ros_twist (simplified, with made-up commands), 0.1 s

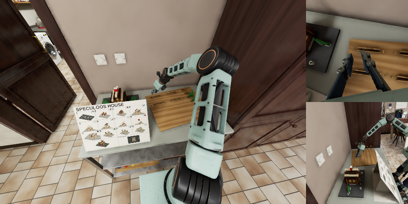R 703 -4 122, 44 25 -86, 50 -87 0, 27. Base. Camera 1 122 694, 71 -11 -70, -16 -99 0

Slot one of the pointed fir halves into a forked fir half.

twist: {linear: {x: -0.018, y: -0.121, z: 0.004}, angular: {x: 0.01, y: 0.00, z: -0.76}}
gripper: {position: 0.027}
cmd_vel: {linear: {x: 0.000, y: 0.000}, angular: {z: 0.00}}
